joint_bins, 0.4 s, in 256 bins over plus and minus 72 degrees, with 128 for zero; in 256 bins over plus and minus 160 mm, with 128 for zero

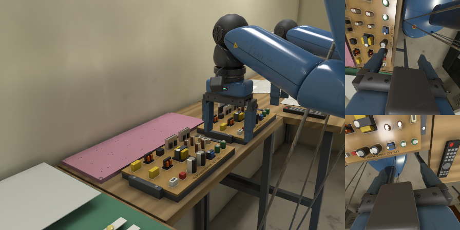R joints 13 -32 137 0 -105 -13, 230 -250 93, 0 0 -100, 0 -100 0, 94. L joints -22 -32 142 0 -110 -68, 218 161 118, 0 0 -100, -100 0 0, 94. Torso joints 744. Camera -67 723 382, 59 -74 -34, -79 -61 -4

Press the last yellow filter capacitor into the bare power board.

done
